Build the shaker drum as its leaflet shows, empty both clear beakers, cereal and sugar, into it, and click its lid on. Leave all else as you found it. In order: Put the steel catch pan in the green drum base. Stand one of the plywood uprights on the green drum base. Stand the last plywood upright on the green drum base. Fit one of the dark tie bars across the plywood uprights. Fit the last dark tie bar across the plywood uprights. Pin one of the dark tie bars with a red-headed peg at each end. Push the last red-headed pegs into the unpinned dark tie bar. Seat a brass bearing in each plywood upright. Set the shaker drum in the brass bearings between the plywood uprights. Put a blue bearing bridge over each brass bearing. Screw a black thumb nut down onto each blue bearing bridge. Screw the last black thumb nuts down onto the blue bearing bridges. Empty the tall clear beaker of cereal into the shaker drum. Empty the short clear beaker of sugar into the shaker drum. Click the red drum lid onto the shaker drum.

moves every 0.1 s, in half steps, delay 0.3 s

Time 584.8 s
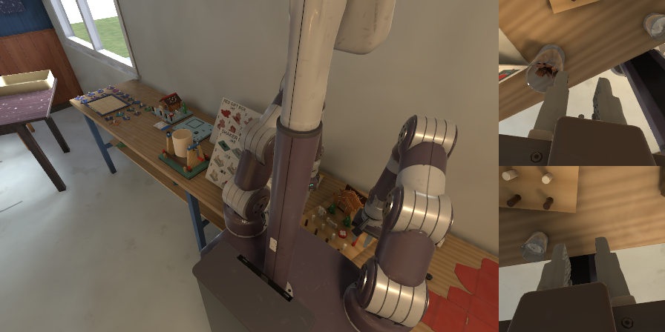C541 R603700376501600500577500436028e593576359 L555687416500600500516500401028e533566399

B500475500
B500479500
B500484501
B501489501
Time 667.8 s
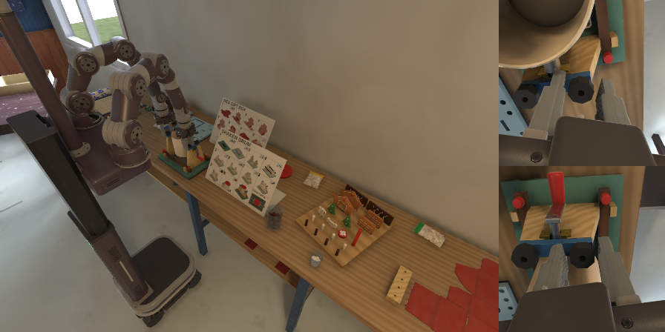C541 R419705526500600500455500411033e410587495 L383706557501600500417501444033e363585538

R499498498500384500500 L499498498500384500500
R499500498500382500500 L499498498500382500500
R499500498498382501500 L499498498500382500500
R500498497498384501500 L500500497500384500500
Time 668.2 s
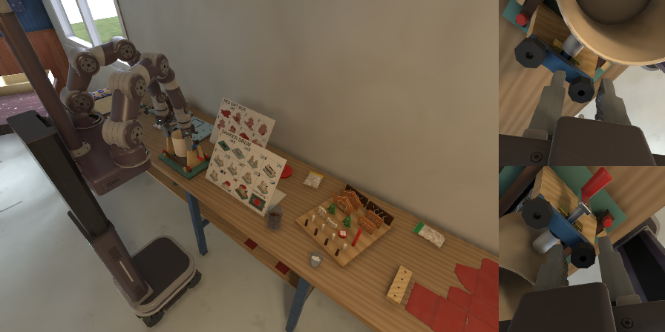C541 R420705526501600500550500413033e410587495 L383706557500600500502500400033e363585538

R500498497500384500500 L500498497500384500500
R499498498500384500500 L500498497500384500500
R499498498500384500500 L499498498500384500500
R499498498500382500500 L499498498500382500500
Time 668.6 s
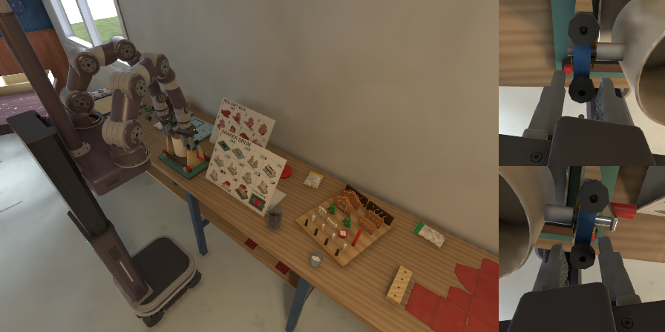C541 R420705526500600500599500485033e410587495 L384706557500600500579500439033e364585538

R497500497500382500500 L499498498500382500500
R497500497500384500500 L499500498500384500500
R500498497500384500500 L500500497500382500500
R500498497500384500500 L500498497500384500500
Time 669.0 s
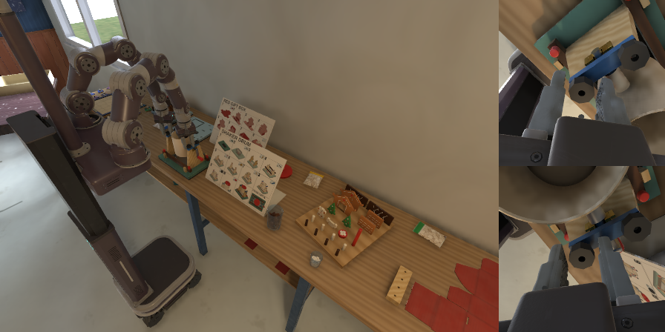C541 R419705526500600500575500567033e410587495 L383706558500600500598500522033e364585538

R499498498500382500500 L499498498500384500500
R499498498501384502500 L499498498500384500500
R500498497501384502500 L499498498500384500500
R500498497500384500500 L500498497500384500500
